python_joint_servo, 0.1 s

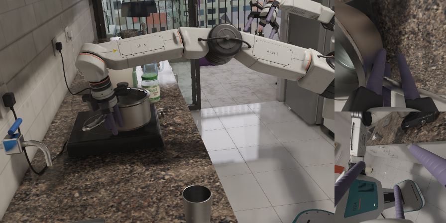R joints 103 61 104 119 130 66 -63, 444 -23 319, -12 89 -44, 99 16 4, 116. L joints 119 31 -51 34 78 -116 34, 607 709 127, 2 -20 -98, -75 64 -15, 32. Torso joints 692. Camera -175 1346 595, 60 -70 -39, -77 -63 -7
right.servo_j([1.805, 1.071, 1.809, 2.085, 2.263, 1.157, -1.096])
right.gripper.move(0.116)
left.servo_j([2.077, 0.536, -0.894, 0.594, 1.368, -2.016, 0.599])
left.gripper.move(0.032)
torso.move(0.692)

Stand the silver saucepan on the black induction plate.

right.servo_j([1.806, 1.072, 1.810, 2.087, 2.264, 1.157, -1.096])
left.servo_j([2.065, 0.536, -0.852, 0.559, 1.400, -2.021, 0.782])
left.gripper.move(0.000)
